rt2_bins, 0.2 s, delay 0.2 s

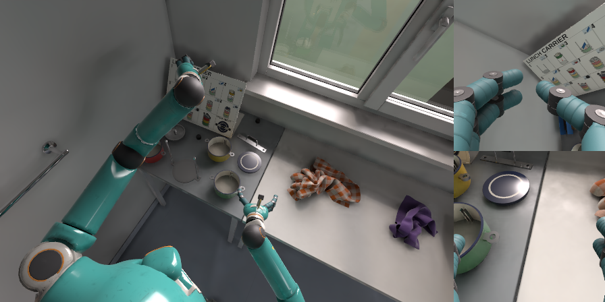R 520 -133 125, 80 18 -58, 22 -98 0, 126, tips 0 -74 146, 12 73 147, -12 73 147. L 662 220 506, 76 48 -43, -6 -62 -78, 13, tips 0 15 146, 12 -14 147, -12 -14 147. Base. Camera 149 -143 997, 49 21 -85, 44 -90 4

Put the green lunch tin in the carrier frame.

0 128 128 128 128 128 128 0 128 128 128 128 128 128 128 128 128 128 128 128 128 128 128 230 128 128 128 128 128 128 128 128 128 127 148 133
